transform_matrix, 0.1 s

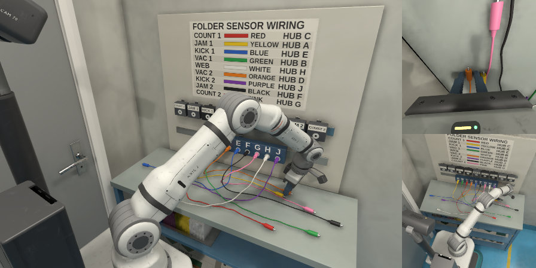R 640 -226 19, 9 26 -96, -99 13 -6, 24. Base. Camera -228 -434 671, 73 53 -43, 58 -82 -3
matrix: -0.107 -0.990 0.089 0.640 -0.958 0.127 0.257 -0.226 -0.266 -0.058 -0.962 0.019; gripper: 0.024
base: 0.000 0.000 0.000

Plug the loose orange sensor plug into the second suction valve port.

matrix: -0.099 -0.991 0.087 0.640 -0.959 0.118 0.258 -0.226 -0.266 -0.058 -0.962 0.020; gripper: 0.000
